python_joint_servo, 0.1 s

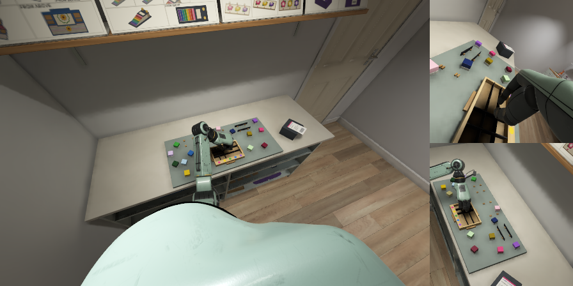R joints 22 23 89 -43 -102 71, 542 -340 80, -3 -9 -100, -28 -96 9, 2, tips 19 41 148, 21 71 150, 8 52 88, -13 49 78. Torso joints 654. Base. Camera 96 -34 826, 54 -28 -79, -46 -89 0
arm.servo_j([0.386, 0.393, 1.556, -0.751, -1.780, 1.236])
arm.gripper.move(0.002)
arm.move_thumb(0.019, 0.041, 0.148)
arm.move_index(0.021, 0.071, 0.150)
arm.move_middle(0.008, 0.052, 0.088)
arm.move_ring(-0.013, 0.049, 0.078)
torso.move(0.654)
base.move(0.000, 0.000, 0.000)

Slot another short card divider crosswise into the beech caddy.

arm.servo_j([0.417, 0.377, 1.595, -0.724, -1.713, 1.127])
arm.gripper.move(0.005)
arm.move_thumb(0.020, 0.039, 0.148)
arm.move_index(0.021, 0.074, 0.150)
arm.move_middle(0.007, 0.052, 0.090)
arm.move_ring(-0.013, 0.048, 0.079)
